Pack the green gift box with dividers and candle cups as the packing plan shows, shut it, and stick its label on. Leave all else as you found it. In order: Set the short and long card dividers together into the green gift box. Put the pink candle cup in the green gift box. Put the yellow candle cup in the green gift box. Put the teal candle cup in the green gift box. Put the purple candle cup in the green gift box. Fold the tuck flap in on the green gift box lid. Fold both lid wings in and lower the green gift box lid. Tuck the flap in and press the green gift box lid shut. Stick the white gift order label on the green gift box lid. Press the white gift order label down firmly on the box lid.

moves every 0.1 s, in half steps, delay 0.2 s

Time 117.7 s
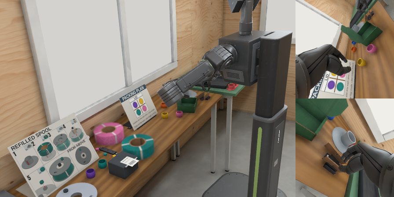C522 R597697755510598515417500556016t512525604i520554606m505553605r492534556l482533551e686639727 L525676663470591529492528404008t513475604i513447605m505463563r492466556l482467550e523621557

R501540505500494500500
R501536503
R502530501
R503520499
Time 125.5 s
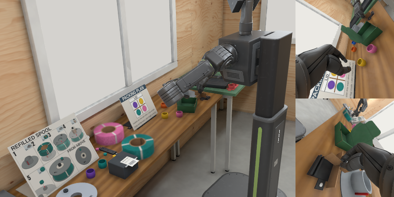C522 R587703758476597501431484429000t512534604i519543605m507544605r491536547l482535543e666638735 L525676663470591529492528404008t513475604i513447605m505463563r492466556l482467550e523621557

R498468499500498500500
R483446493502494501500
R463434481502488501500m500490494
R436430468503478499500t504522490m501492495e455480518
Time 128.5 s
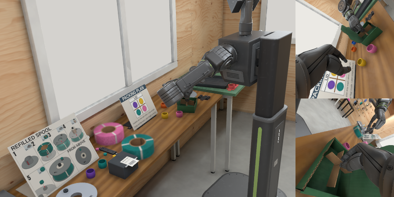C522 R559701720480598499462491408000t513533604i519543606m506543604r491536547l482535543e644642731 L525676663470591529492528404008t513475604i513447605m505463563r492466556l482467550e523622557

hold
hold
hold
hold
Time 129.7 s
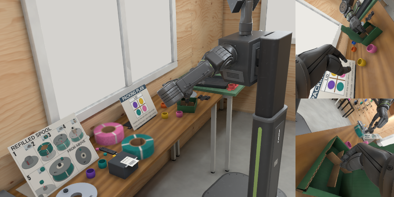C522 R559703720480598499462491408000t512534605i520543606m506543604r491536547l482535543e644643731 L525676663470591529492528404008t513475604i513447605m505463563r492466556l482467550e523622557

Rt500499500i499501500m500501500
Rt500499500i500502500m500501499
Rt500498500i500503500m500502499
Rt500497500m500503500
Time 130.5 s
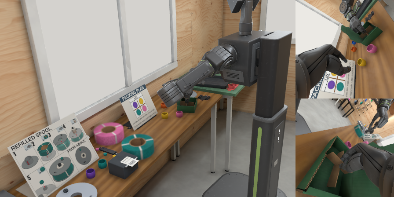C522 R559703720480598499462491408006t512529604i519548606m506548605r491536547l482535543e644643731 L525676663470591529492528404008t513475604i513447605m505463563r492466556l482467550e523622557

Rr500500502l500500501
Rt500502500l500500501
Rt500503500r500500502l501499502
hold
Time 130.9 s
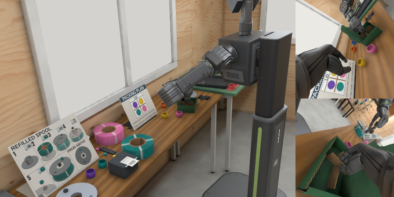C522 R559704720480598499462491408013t513525604i520551605m505551605r491534552l482533547e644643731 L525676663470591529492528404008t513475604i513447605m505463563r492466556l482467550e523622557

Rr500500502
Rl500500501
R503498499
R503494499r500500501l500501501
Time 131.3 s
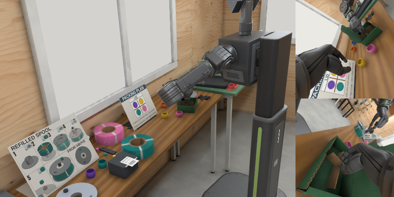C522 R559704720480598499462491408011t513528604i520551605m505551605r491534554l482532549e644643731 L525676663470591529492528404008t513475604i513447605m505463563r492466556l482467550e523622557

R502484501502500501500
R501478503506500506500
R498480503512502511500
R497484505516504516500
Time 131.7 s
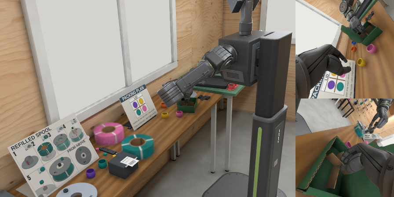C522 R559703720479598500462492408010t513528604i520551605m505551605r491534555l482533550e644643731 L525676663470591529492528404008t513475604i513447605m505463563r492466556l482467550e523622557

R497488505518504517500
R496490507518504517500
R494492506516504516500
R497494505514504512500
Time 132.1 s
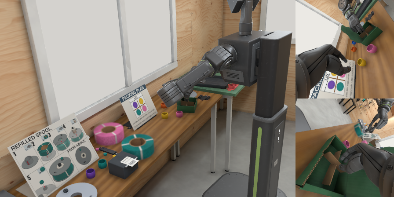C522 R558700721473596507461496408010t513528604i520551605m505551605r491534555l482533550e648642732 L525676663470591529492528404008t513475604i513447605m505463563r492466556l482467550e523622557

hold
hold
hold
hold
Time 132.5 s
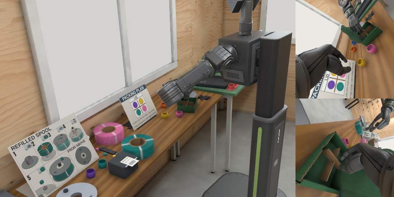C522 R557699722466593515459500409010t513528604i520551605m505551605r491534555l482533550e650642732 L525676663470591529492528404008t513475604i513447605m505463563r492466556l482467550e523622557

Rt500501500i500498500m500497500
Rt500504500i500496500m500495500
R503500499i500496500m500495500
Rt500503500i500495500m500495500
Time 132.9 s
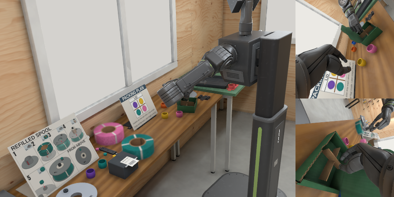C522 R557699722466593516459501409009t513528604i520550605m505549605r491534555l482533550e651642733 L525676663470591529492528404008t513475604i513447605m505463563r492466556l482467550e523622557

Rt500503500i500495500m500495500
Rt499503500i500495500
Rt499503500
Rt500504500
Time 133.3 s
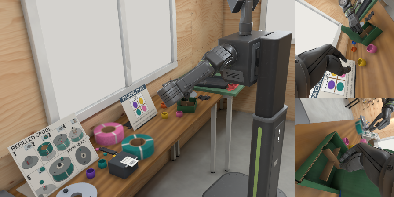C522 R557699722466593516459501409000t513532604i520544605m505543605r491534555l482533550e651642732 L525676663470591529492528404008t513475604i513447605m505463563r492466556l482467550e523622557

R501500498t500502499i499498499m500498499
Rt501509496i498495498m499495497r500500499l500500499
R501502498t500504498i499497499m500497498r500500497l501500498
R503504499m500498499
R503508499r500500498l501500498
R503512499r500500498
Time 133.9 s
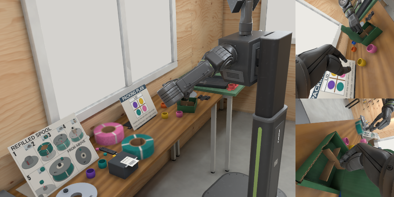C522 R557699722466593516459501409000t513535604i520541605m505541605r491534554l482533549e651642732 L525676663470591529492528404008t513475604i513447605m505463563r492466556l482467550e523622557

R503516499l500501499
R503522499t501504499l500501499
R502524501
R502524501
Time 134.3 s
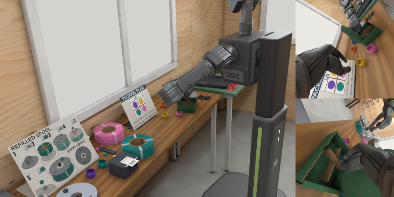C522 R557701722466593516459500409000t512534604i520540605m505541605r491534552l482533547e651643732 L525676663470591529492528404008t513475604i513447605m505463563r492466556l482467550e523622557

R502520501
R503518499
hold
Rt501505499
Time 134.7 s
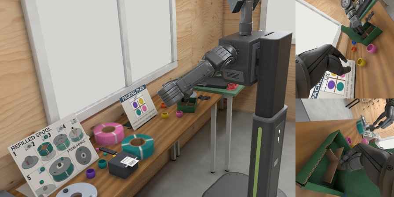C522 R557703722466593516459500409000t512534604i519539604m505541605r491534551l482534546e650644731 L525676663470591529492528404008t513475604i513447605m505463563r492466556l482467550e523622557

R502512504t501505499i501503501
R504500505i501503501
R506482506t501505498e506486510
R514460512e517476519
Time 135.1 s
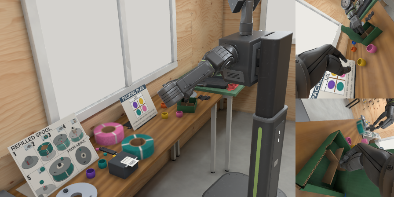C522 R557703722466593516459500409000t511533605i519537604m505541605r491534551l482534546e650644731 L525676663470591529492528404008t513475604i513447605m505463563r492466556l482467550e523622557

R522440517
R529434521
R529444521
R521464516
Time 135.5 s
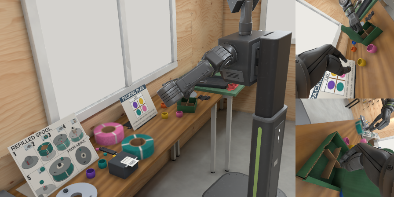C522 R559698724466593516459501409000t512534604i520541605m505541605r491534551l482534546e652641733 L525676663470591529492528404008t513475604i513447605m505463563r492466556l482467550e523622557

R513480510
hold
Ri499498499
hold
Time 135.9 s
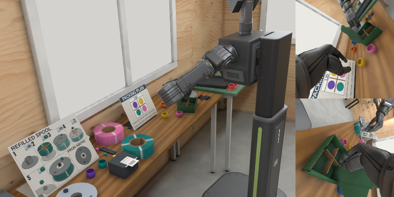C522 R562692726466593516459501409000t512534604i520541605m505541605r491534551l482534546e656638736 L525676663470591529492528404008t513475604i513447605m505463563r492466556l482467550e523621557

hold
R508492502499506502500i500499500 L506502506499506502500
R515484506496514502500 L510504510497514501500
R528474512494524506500 L516508521495524501500
R538464515492534507500 L522512529491532504500
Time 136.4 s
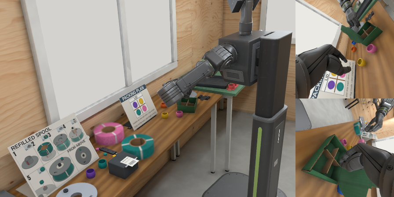C522 R562692727466593516459500409000t512534604i520541605m505541605r491534551l482534546e657637736 L526676663470591529492528404008t513475604i513447605m505463563r492466556l482467550e523622557

R545460519491540508500 L527516534490538506500
R548456521490544510500 L531518539488542505500
R549458519490546510500 L531522539488544505500
R548458521490546510500 L532524541488544505500
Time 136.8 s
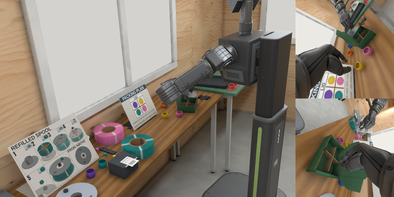C522 R567687729466592518445496417000t512534604i520541605m505541605r491534551l482534546e666635737 L528678667473592530477524406008t513475604i513447605m505463563r492466556l482467550e520622562

R548462521490546510500 L532526541488546505500
R550464522488546509500 L532528541488546505500
R551468520488548509500 L530530540488546505500
R551468520490548510500 L530532540488546505500
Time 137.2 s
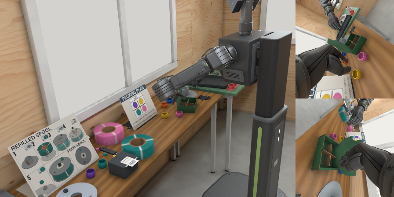C522 R575680733466591522426488434000t512534604i520541605m505541605r491534551l482534546e678630737 L533682673478593529454517413008t513475604i513447605m505463563r492466556l482467550e515621572

R549470519490546510500 L530534540488546505500
R547474518490546510500 L530536540488544505500e484476604
R547476518490544510500 L528538539488544505500
R544480516490542510500 L529540542488544505500
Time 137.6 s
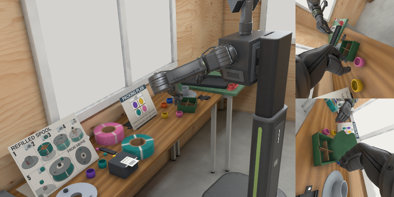C522 R582675736467591525412481456000t512534604i520541605m505541605r491534551l482534546e689625735 L538687680483594528433510426008t513475604i513447605m505463563r492466556l482467550e511618587

R536482514491536508500 L528542539488544505500
R529488510494528506500 L529540538491542504500
L524534530492536502500
L519526523495526501500
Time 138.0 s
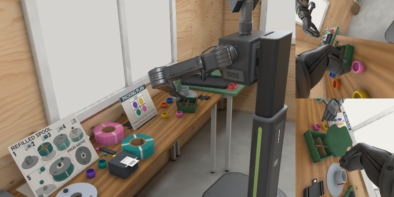C522 R589672739469591527406474479000t512534604i520541605m505541605r491534551l482534546e697621732 L543694687486596525418503444008t513475604i513447605m505463563r492466556l482467550e511617602

R503496499499504502500 L513514514497516501500
hold
R502498497
hold
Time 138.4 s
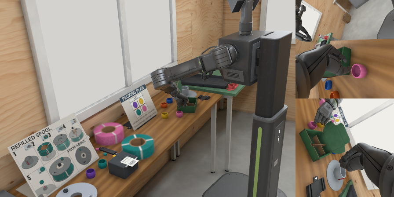C522 R591671740469591528405472486000t512534604i520541605m505541605r491534551l482534546e699620731 L546699691489597523409500458008t513475604i513447605m505463563r492466556l482467550e514622610

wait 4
R499498497
R500498496
hold
R500498496
hold
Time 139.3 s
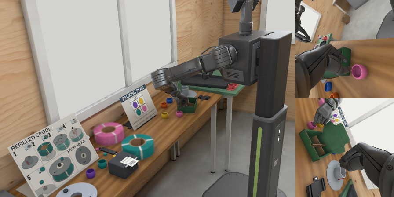C522 R592671740469591528405472486000t512534604i520541605m505541605r491534551l482534546e699620730 L547699691490597524409500459008t513475604i513447605m505463563r492466556l482467550e514622610

hold
L500512496
L500524496
L500534496
L500538496
L499534497
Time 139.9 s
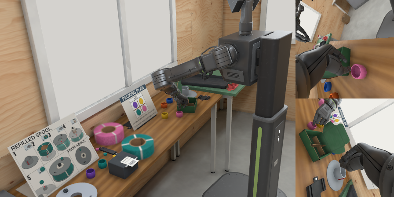C522 R591671740469591528405472486000t512534604i520541605m505541605r491534551l482534546e699620730 L546701691490597524409500459008t513475604i513447605m505463563r492466556l482467550e514623610

L499530497e508514509
L501518498e504508509
L501510498
hold
